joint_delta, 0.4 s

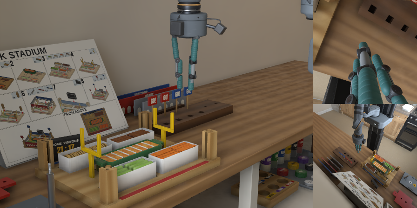R joints 6 -39 35 115 -9 34 -47, 506 168 162, 1 0 -100, 95 -31 1, 25. Torso joints 910. Base. Camera -335 1132 456, 68 -68 -27, -71 -71 0

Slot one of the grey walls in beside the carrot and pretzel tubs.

R517612573337469597517500
